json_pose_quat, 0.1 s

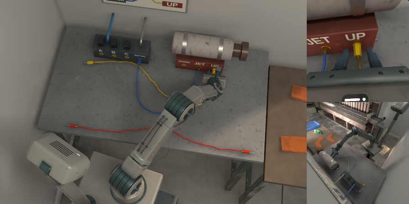R 769 -204 912, 78 13 -61, 15 -99 -1, 42. Base. Camera -250 -249 2743, 38 14 -91, 33 -94 -1
{"arm": {"position": [0.769, -0.204, 0.912], "rotation": [0.037, -0.895, -0.068, -0.439], "gripper": 0.042}, "base": [0.000, 0.000, 0.000]}

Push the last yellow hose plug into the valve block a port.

{"arm": {"position": [0.766, -0.204, 0.916]}}
